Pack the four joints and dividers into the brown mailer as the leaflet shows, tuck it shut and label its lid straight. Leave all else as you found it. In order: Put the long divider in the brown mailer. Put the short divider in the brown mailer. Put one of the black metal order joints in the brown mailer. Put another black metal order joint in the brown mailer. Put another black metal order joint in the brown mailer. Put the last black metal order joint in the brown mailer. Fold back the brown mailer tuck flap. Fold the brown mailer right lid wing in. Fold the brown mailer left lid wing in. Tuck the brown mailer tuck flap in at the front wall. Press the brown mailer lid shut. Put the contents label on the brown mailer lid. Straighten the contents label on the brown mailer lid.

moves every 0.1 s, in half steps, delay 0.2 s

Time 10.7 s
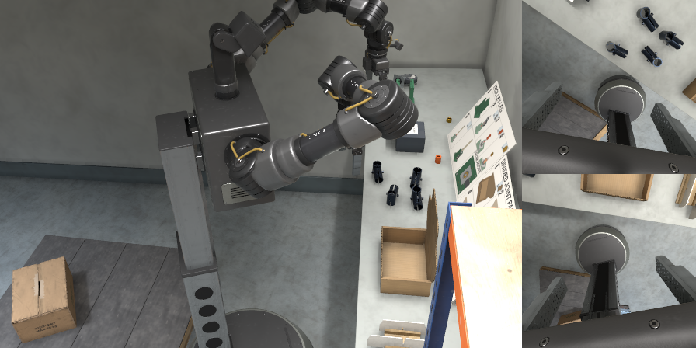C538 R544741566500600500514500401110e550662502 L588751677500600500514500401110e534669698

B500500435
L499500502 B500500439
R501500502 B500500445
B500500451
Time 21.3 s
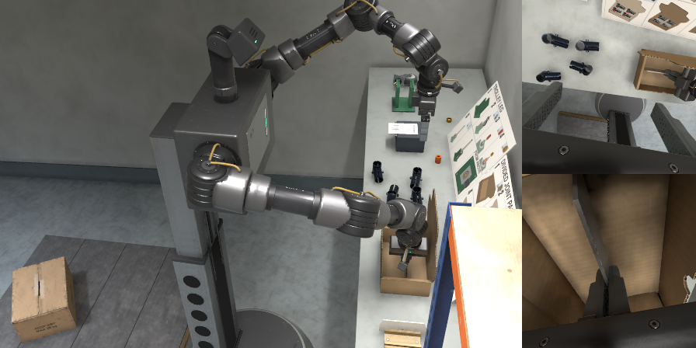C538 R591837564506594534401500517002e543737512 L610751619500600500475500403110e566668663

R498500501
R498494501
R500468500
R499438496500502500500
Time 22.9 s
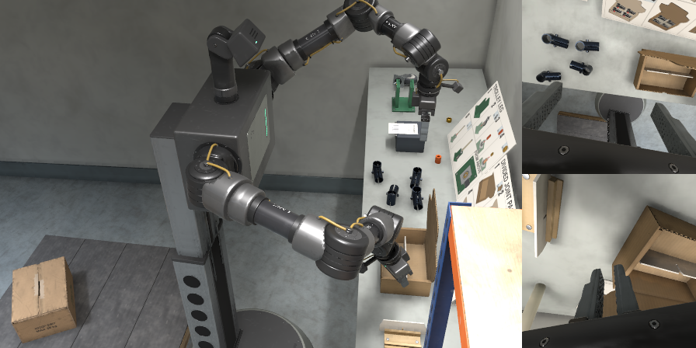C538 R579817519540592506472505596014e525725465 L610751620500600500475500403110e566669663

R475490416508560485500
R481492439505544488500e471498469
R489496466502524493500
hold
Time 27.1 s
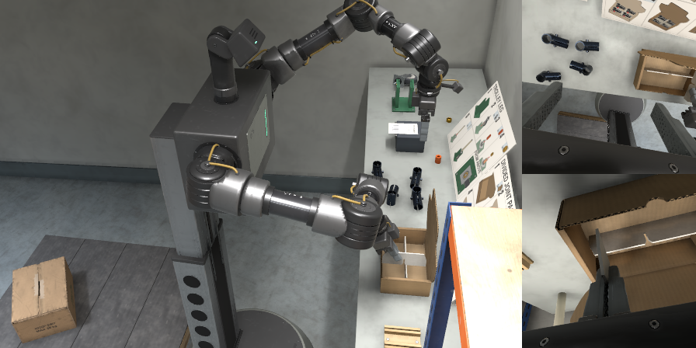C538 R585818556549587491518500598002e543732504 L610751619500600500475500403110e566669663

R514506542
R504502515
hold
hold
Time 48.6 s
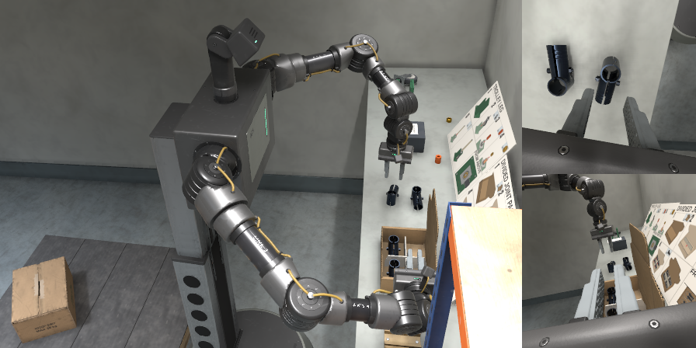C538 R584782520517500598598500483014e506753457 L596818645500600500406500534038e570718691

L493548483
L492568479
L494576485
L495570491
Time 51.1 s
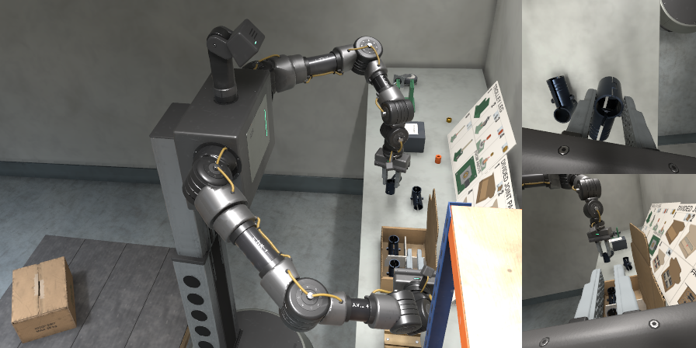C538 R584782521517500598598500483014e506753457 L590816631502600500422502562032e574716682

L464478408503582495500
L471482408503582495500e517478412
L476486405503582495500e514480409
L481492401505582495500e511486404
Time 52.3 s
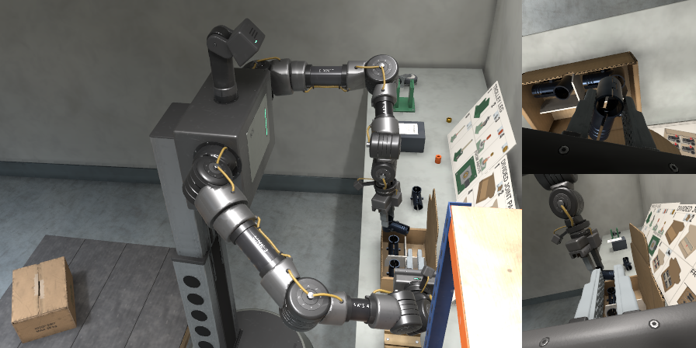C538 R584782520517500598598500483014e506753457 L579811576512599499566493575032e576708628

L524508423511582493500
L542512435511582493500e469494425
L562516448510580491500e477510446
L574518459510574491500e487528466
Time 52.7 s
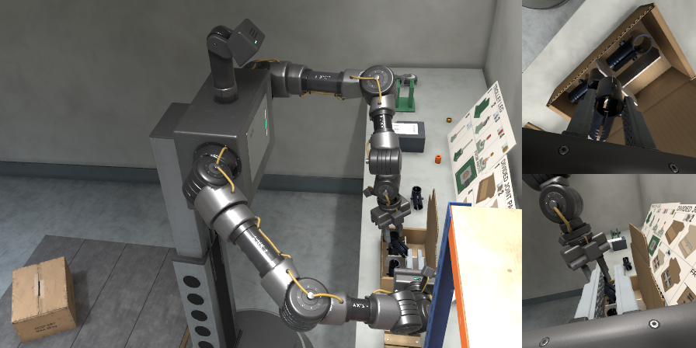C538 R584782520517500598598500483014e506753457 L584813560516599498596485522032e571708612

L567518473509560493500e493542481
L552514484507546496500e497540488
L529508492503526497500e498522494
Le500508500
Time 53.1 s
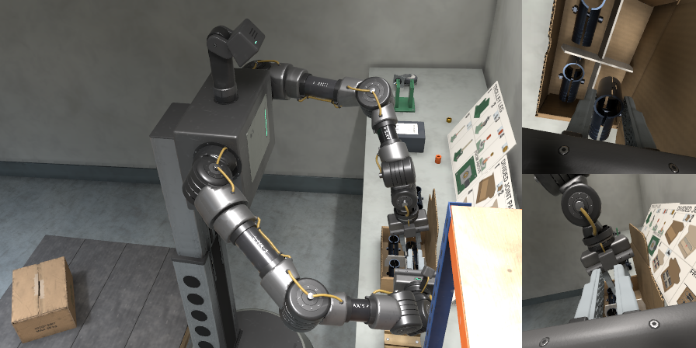C538 R584782520517500598598500483014e506753457 L595816554518598497597482485032e568714607

hold
hold
hold
L506528500
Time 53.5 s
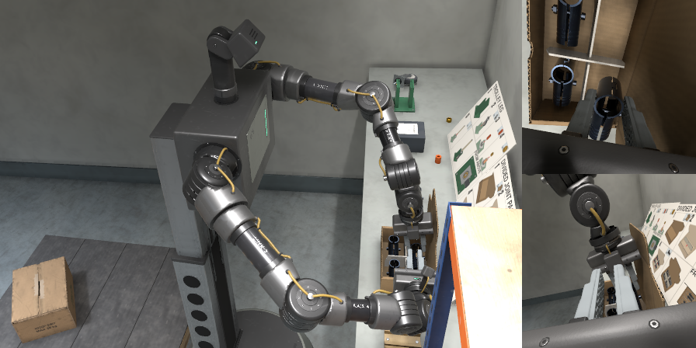C538 R584782520517500598598500483014e506753457 L596816554519598497597481483032e568715607

L510556499e494558493
L512580499e489582489
L512578499e485580492
L508566500e485566492
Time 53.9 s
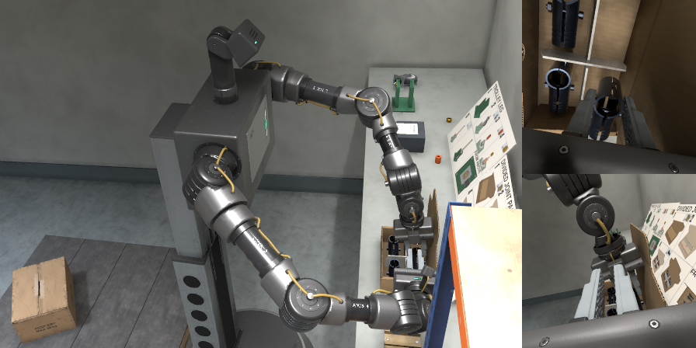C538 R584782520517500598598500483014e506753457 L598827554519598497597481483032e567724605

L504548499e486548495
L500526500
L500510500
hold
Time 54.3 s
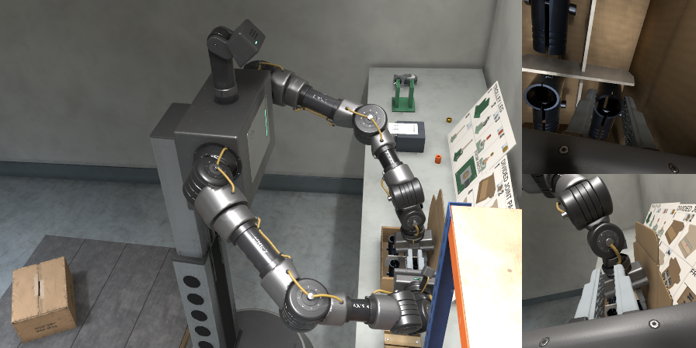C538 R584782520517500598598500483014e506753457 L599835554519598497597481483032e565734604

hold
hold
L500500500500500500510
L500500500500500500506
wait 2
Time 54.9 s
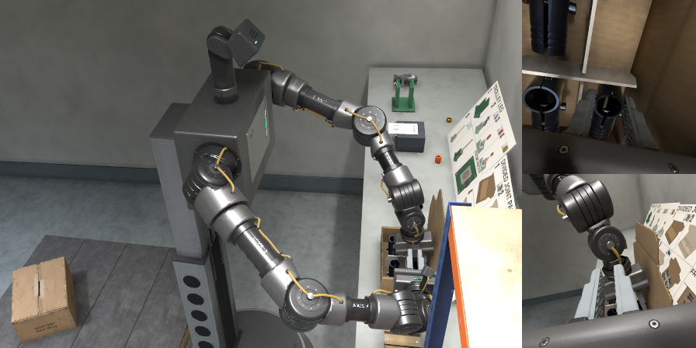C538 R584782520517500598598500483014e506753457 L599835554519598497597481483038e564734604

L500496500
L494472502
L489444507
L484420523
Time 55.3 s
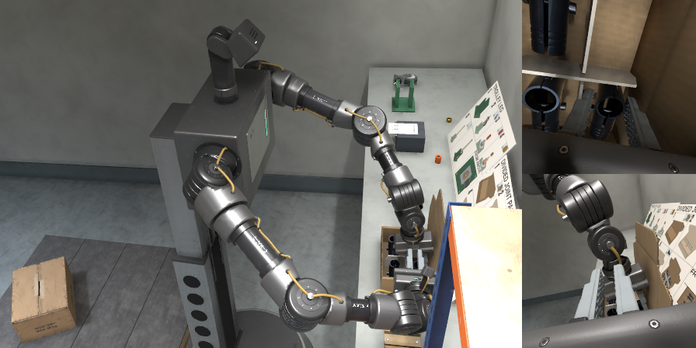C538 R584782520517500598598500483014e506753457 L598834554519598497597481483038e565733604

L478418548501500504500
L476434585502498506500
L475458619500496508500
L476476639500496508500
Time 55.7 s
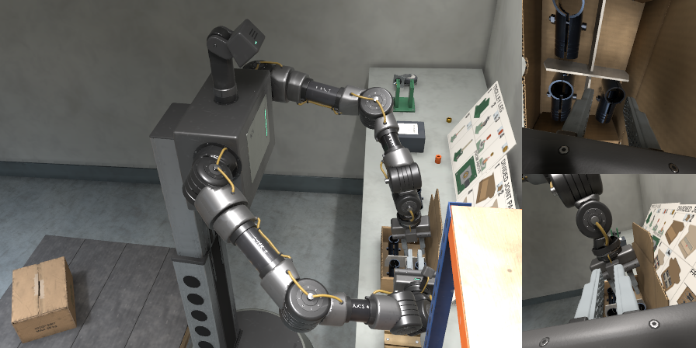C538 R584782520517500598598500483014e506753457 L595819561518598497597482483038e572720616

L476478646500496508500
L475480644503496510500
L475480644503496510500
L477480643503496510500e500474635
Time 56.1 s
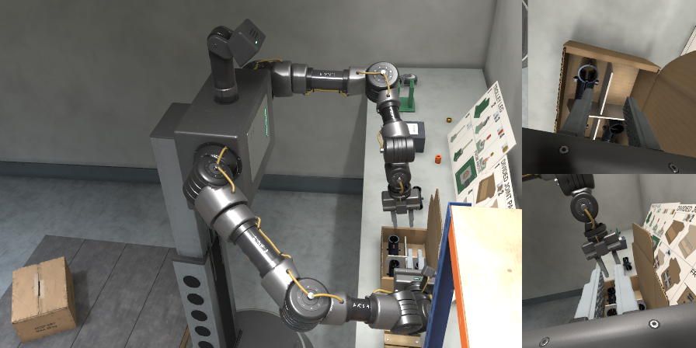C538 R584782521517500598598500483014e506753457 L590815588514599497598486486038e579715642

L481482644502496508500e491474633
L504488642501496510500e482480631
L531498635501496510500e477492614
L568512618503494510500e480502586
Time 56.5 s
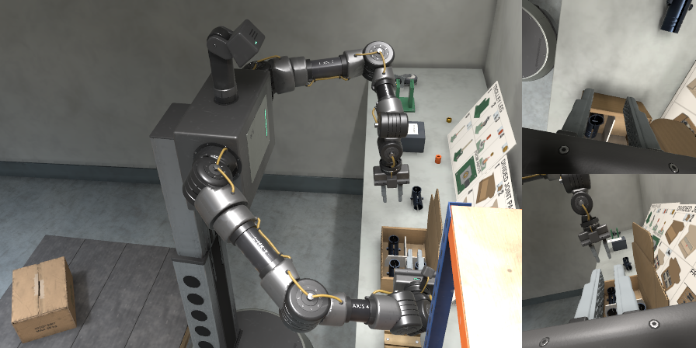C538 R584782520517500598598500483014e506753457 L588811614509600498599491488038e577710667

L595520596502494508500e488508547
L608526576502496508500
L608526562502496508500
L590522548
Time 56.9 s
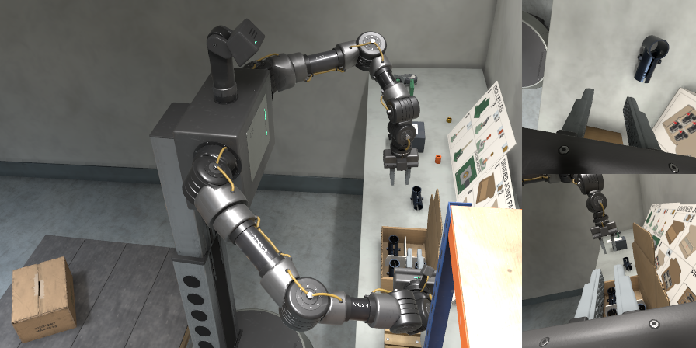C538 R584782520517500598598500483014e506753457 L606815635502600499600498491038e575711678

L568516535501498502500
L534508520
L515502508
hold
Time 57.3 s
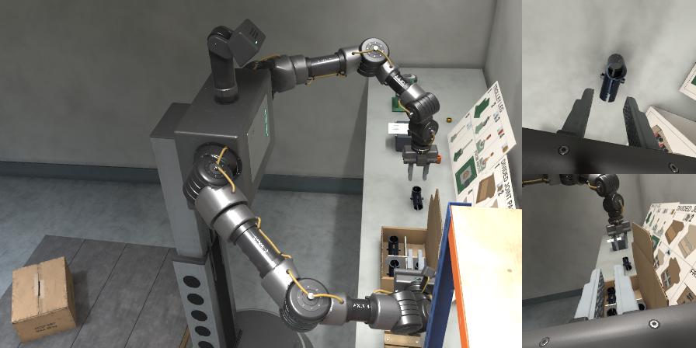C538 R584782521517500598598500483014e506753457 L617818641500600500600500493038e576715674

hold
hold
hold
hold
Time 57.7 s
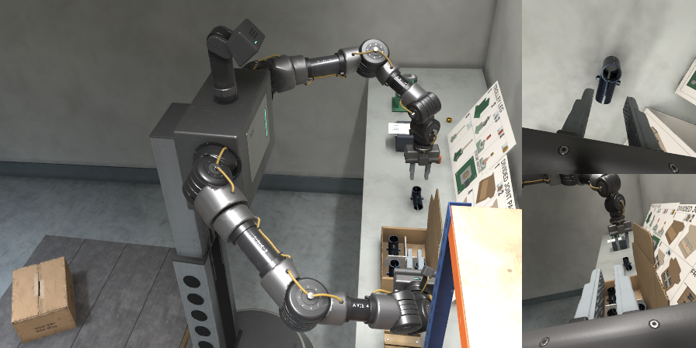C538 R584782520517500598598500483014e506753457 L617818641500600500600500493038e576715674

L500500500
L499500498
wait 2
L500500500
hold
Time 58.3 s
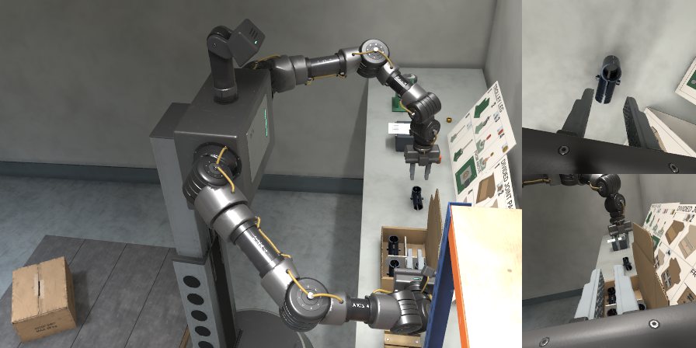C538 R584782520517500598598500483014e506753457 L617818641500600500600500493038e576715674

L500512506500500500512
L502536516501502502500
L502560522
L503576520500504500500
L502576516
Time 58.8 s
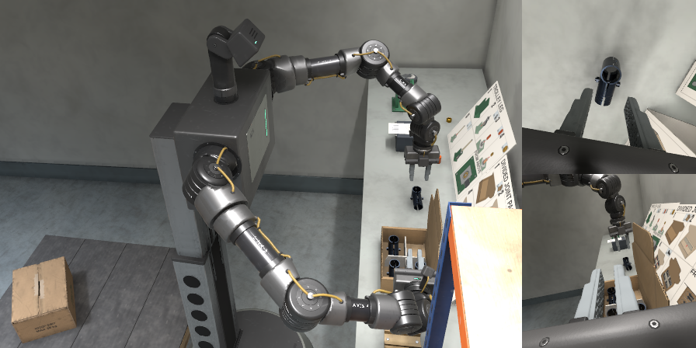C538 R584782520517500598598500483014e506753457 L617822642500600500600500492050e576719673

L500564508e499556490
L499544502e498540492
Le498522499
hold
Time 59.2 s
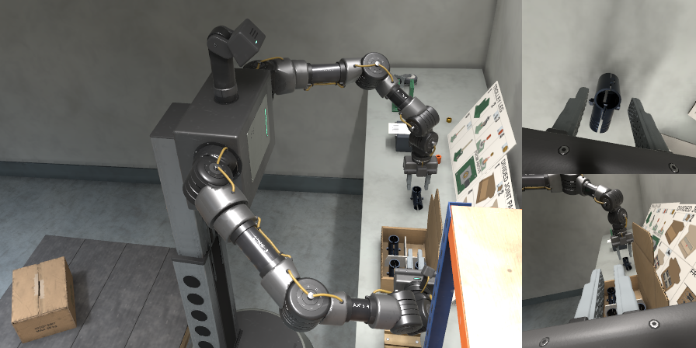C538 R584782521517500598598500483014e506753457 L618835645500600500600500491050e576729671

L500500500
hold
hold
L500498500500500500460
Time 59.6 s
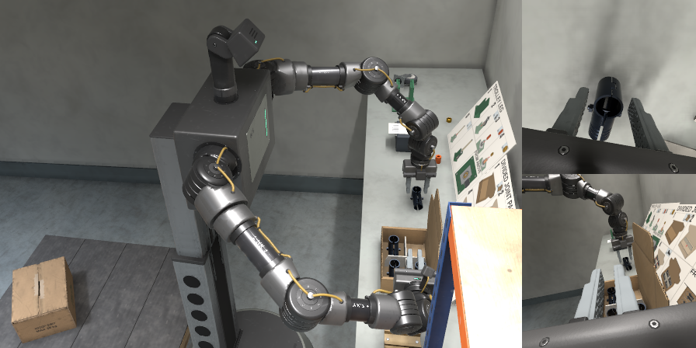C538 R584782520517500598598500483014e506753457 L618837645500600500600500491050e575730671

L500498500500500500460
L500498500500500500460
L500500500500500500464
hold
hold
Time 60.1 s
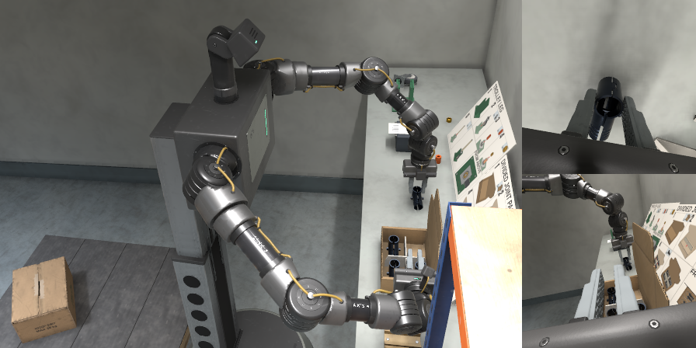C538 R584782520517500598598500483014e506753457 L618836645500600500600500491032e576729671

L500496500
L500472500
L498442499
L490416486
L477406469499502498500
L458424437499502496500
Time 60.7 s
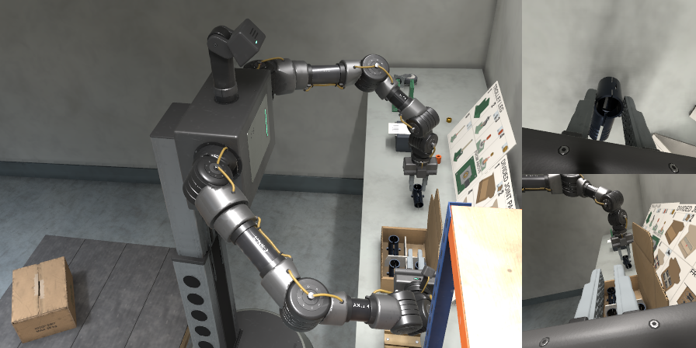C538 R585782520517500598598500483014e506753457 L618830645500600500600500491032e576723674

L440448411498504492500
L431472390498504492500
L431478384499504490500
L438484380499504490500
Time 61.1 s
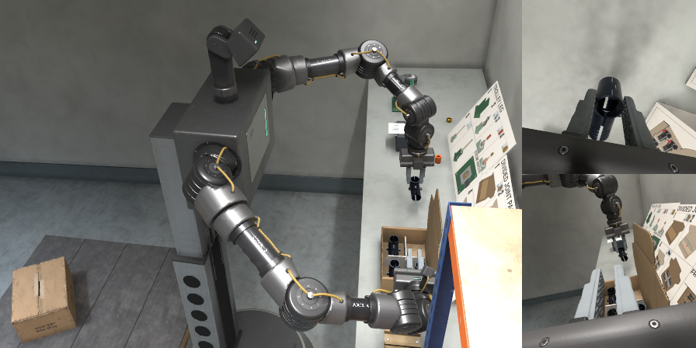C538 R584782521517500598598500483014e506753457 L608816630505600499599495488032e576716674

L447486374497506490500
L462492369497506490500
L478496367497504490500
L494500371499504490500e503506381
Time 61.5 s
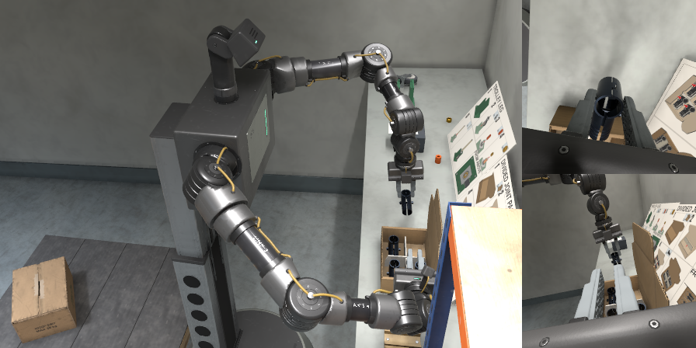C538 R584782520517500598598500483014e506753457 L598814609511599498598489486032e578716660

L508504379497504490500e497508385
L521510409498504492500e494508408
L529512440498502494500e492510440
L524508473e495508472
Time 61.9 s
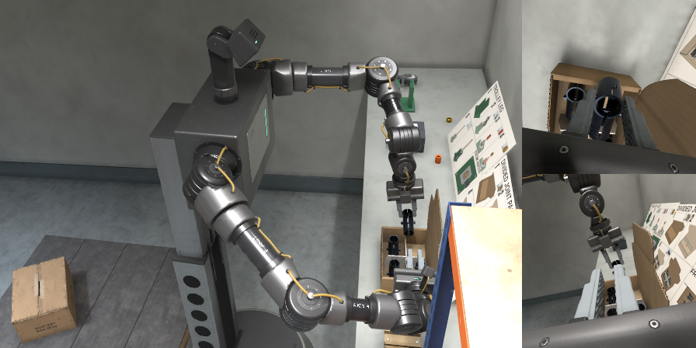C538 R584782520517500598598500483014e506753457 L598815584517598497597483483032e578718639

hold
hold
hold
hold
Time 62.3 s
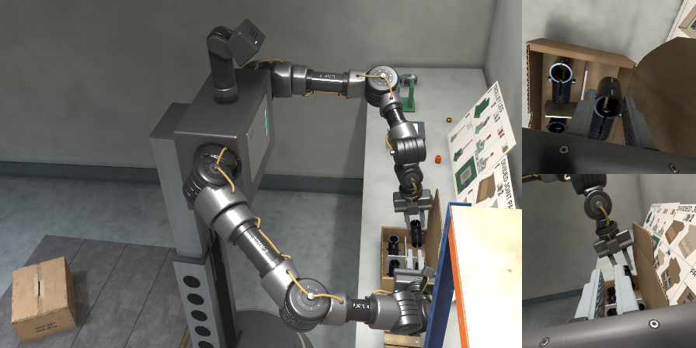C538 R584782521517500598598500483014e506753457 L601816580518598497597481483032e578719635

hold
L502528501500502500500
L506558500
L508580500
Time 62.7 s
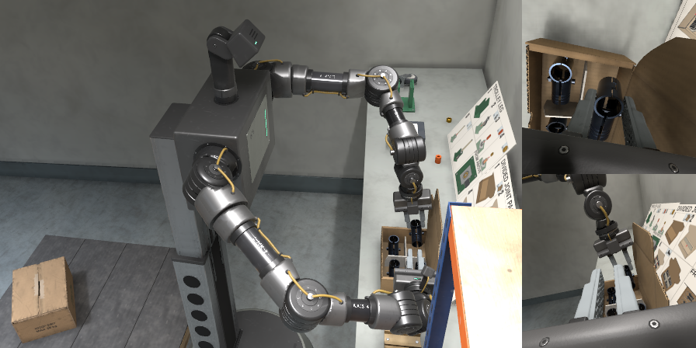C538 R584782520517500598598500483014e506753457 L601817580519598497597481483032e578719635

L512580497
L508566500
L504548499
L500524500
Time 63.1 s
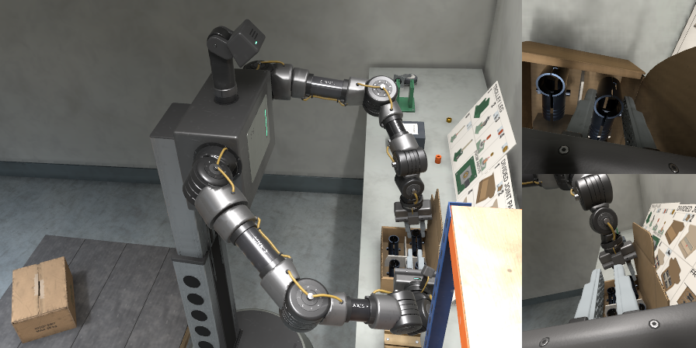C538 R584782520517500598598500483014e506753457 L603832580518598497597481482032e576730631

hold
L501500502
hold
hold
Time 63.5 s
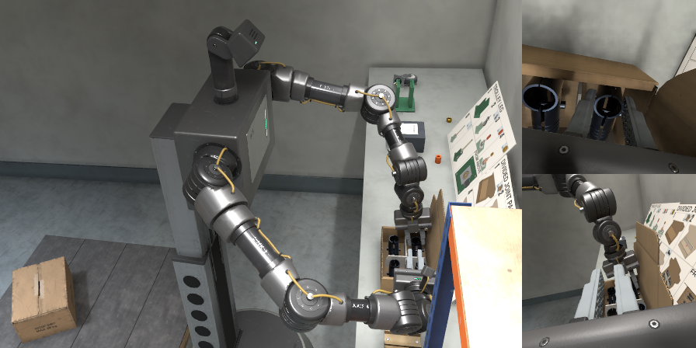C538 R584782520517500598598500483014e506753457 L603835580519598496597481482032e575732631

R500500500500500500526 L500500500500500500510
L500500500500500500508
hold
hold
hold
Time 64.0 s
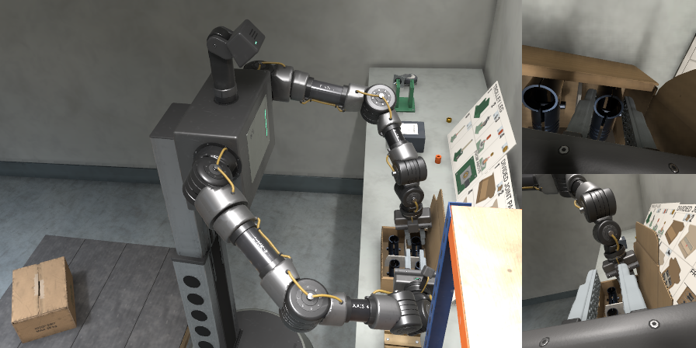C538 R584782520517500598598500483038e506753457 L603835580519598497597481482041e575732631

hold
L498484501
L492458502
L483428507496492501500
